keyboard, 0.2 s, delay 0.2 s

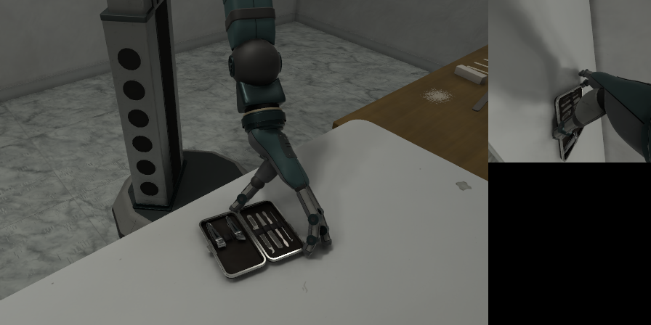R 41 445 433, -38 85 -36, 79 9 -61, 96, tips 10 0 125, 27 143 97, 2 130 114. Camera 451, 2 61 79, 100 -3 0

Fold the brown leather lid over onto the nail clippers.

> w3 k2 q1 j1
